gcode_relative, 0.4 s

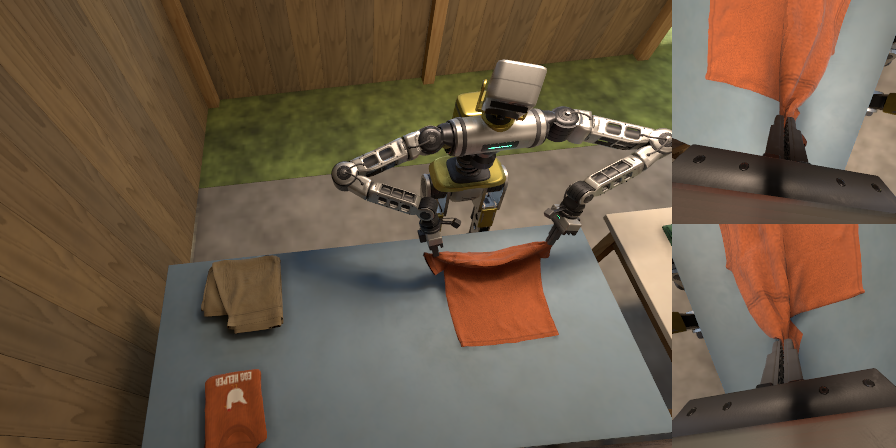R 326 -220 152, 31 20 -93, 95 -3 31, 3. L 336 189 152, 30 -21 -93, -95 3 -31, 4. Base. Camera 934 -557 1426, -52 0 -85, 11 99 -6

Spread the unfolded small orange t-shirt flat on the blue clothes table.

T1 G91 G1 X-9.6 Y0.1 Z1.8 A0.3 B3.1 C0.0 S4.9
T2 G91 G1 X-10.0 Y-0.7 Z1.3 A-0.2 B3.5 C0.0 S6.2
